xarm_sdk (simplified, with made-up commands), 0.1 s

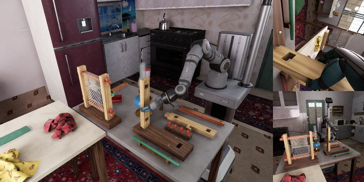R 646 -162 972, 3 -85 -52, 100 1 3, 45, tips 11 8 105, 16 64 106, 4 66 104. Base. Camera 1288 391 1532, -64 -61 -47, -67 74 -4
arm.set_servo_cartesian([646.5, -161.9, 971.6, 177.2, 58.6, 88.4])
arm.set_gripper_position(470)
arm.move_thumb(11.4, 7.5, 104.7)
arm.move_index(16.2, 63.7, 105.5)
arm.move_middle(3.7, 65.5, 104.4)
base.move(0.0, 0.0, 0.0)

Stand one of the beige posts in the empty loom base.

arm.set_servo_cartesian([645.7, -161.4, 964.6, 177.4, 58.6, 88.6])
arm.set_gripper_position(314)
arm.move_thumb(12.7, 35.5, 99.8)
arm.move_index(17.0, 38.8, 98.5)
arm.move_middle(3.8, 62.7, 103.6)
